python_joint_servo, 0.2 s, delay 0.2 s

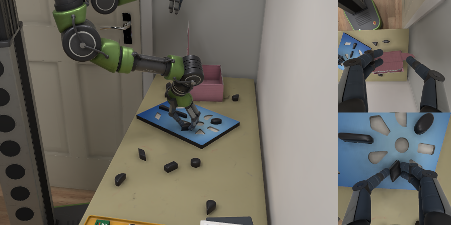R joints -6 4 71 32 -90 37, 471 -108 835, 26 11 -96, 75 -65 13, 21, tips 0 -19 145, 12 20 147, -12 20 147. L joints 7 16 107 -37 -103 -142, 522 347 1136, -17 4 -98, 44 90 -4, 50, tips 0 35 145, 12 -33 147, -12 -33 146. Torso joints 814. Base. Camera 200 -1261 1487, 16 88 -46, 98 -18 0
right.servo_j([-0.110, 0.072, 1.234, 0.559, -1.568, 0.643])
right.gripper.move(0.021)
right.move_thumb(0.000, -0.019, 0.145)
right.move_index(0.012, 0.020, 0.147)
right.move_middle(-0.012, 0.020, 0.147)
left.servo_j([0.117, 0.280, 1.860, -0.647, -1.802, -2.476])
left.gripper.move(0.050)
left.move_thumb(0.000, 0.035, 0.145)
left.move_index(0.012, -0.033, 0.147)
left.move_middle(-0.012, -0.033, 0.146)
torso.move(0.814)
base.move(0.000, 0.000, 0.000)

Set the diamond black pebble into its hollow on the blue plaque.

right.servo_j([-0.110, 0.072, 1.231, 0.559, -1.566, 0.642])
right.gripper.move(0.034)
right.move_thumb(0.000, -0.027, 0.146)
right.move_index(0.012, 0.024, 0.146)
right.move_middle(-0.012, 0.025, 0.147)
